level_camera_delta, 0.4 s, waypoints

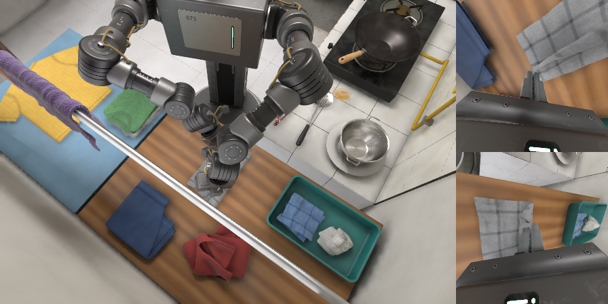R 16 893 371, 55 82 -16, 79 -57 -23, 2. L -75 892 227, -28 96 -6, 94 28 18, 2. Base. Camera 1751, -1 93 38, 100 1 0

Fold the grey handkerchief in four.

R473523517500502498498 L472522517500507497498 B500500500
